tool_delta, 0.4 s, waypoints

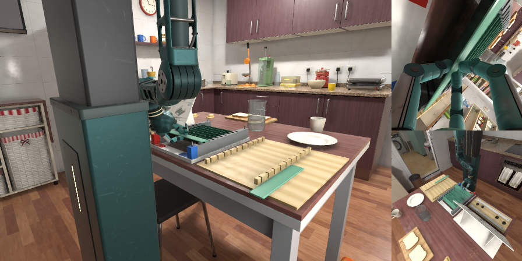R -62 250 872, 59 57 57, 41 -82 40, 10, tips 0 -15 151, 10 6 149, -11 6 150. Base. Camera 322, -1 26 97, 100 2 0

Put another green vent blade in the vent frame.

R500507495500500500497t500521489i477487484m524486483 B500500500
